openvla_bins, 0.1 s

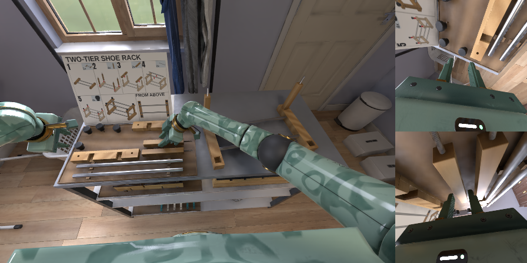R -150 37 665, -64 49 59, 7 81 -59, 32. L -468 27 558, -21 23 95, 3 97 -23, 35. Base. Camera 595, 0 -59 -81

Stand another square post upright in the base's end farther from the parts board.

129 129 129 128 128 128 75 128 128 128 128 128 128 82 128 128 128
